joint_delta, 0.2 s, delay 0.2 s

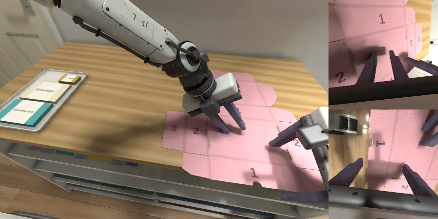R joints 132 63 -124 142 -85 76 -17, 326 -236 29, 17 0 -99, 98 1 17, 110. L joints 124 3 -134 98 -4 19 25, 430 -140 28, 2 -65 -76, 0 -76 65, 34. Torso joints 214. Base. Head 10 48. Camera 147 14 382, 66 12 -74, 17 -98 0

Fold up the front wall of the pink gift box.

R458514503485464496473500 L490495495496498505499501 T499 B500500500 E499499
